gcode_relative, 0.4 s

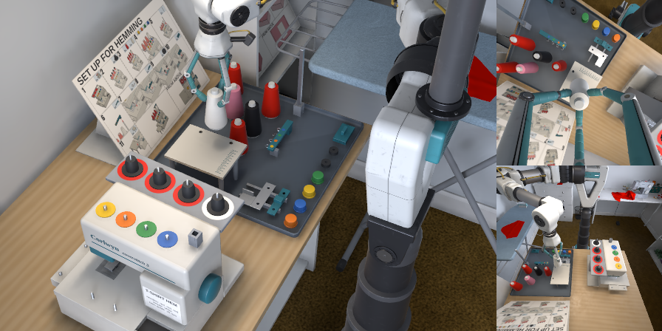R 528 -218 1039, 1 0 -100, 2 100 0, 35, tips 0 -24 198, 21 12 199, -21 12 199. Base. Camera -170 965 2243, 32 -61 -72, -89 -46 0

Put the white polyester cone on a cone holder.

G91 G1 X-42.8 Y69.5 Z49.7 A0.4 B-0.1 C-0.5 S19.9
